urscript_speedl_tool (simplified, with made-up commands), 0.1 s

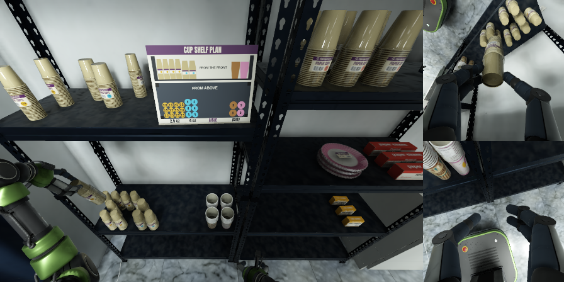R 173 845 214, 12 84 52, 98 -3 -18, 44, tips 0 -31 145, 12 30 146, -12 31 146. L -527 514 385, 31 89 33, -64 -6 77, 31, tips 0 24 145, 12 -24 146, -12 -23 146. Base. Head 0 38. Camera 1597, 0 62 79, 100 0 0

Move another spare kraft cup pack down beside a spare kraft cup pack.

right: speedl(in_tool([0.000, 0.000, 0.000, 0.00, 0.00, 0.00]), a=5)
right: rq_move(165)
right: set_thumb([0.000, 0.000, 0.000])
right: set_index([0.000, 0.000, 0.000])
right: set_middle([0.000, 0.000, 0.000])
left: speedl(in_tool([-0.002, -0.019, 0.104, 0.02, 0.05, 0.00]), a=5)
left: rq_move(223)
left: set_thumb([0.000, 0.000, 0.000])
left: set_index([0.000, 0.000, 0.000])
left: set_middle([0.000, 0.000, 0.000])
set_base([0.000, 0.000, 0.00])
set_head([0.00, 0.00])
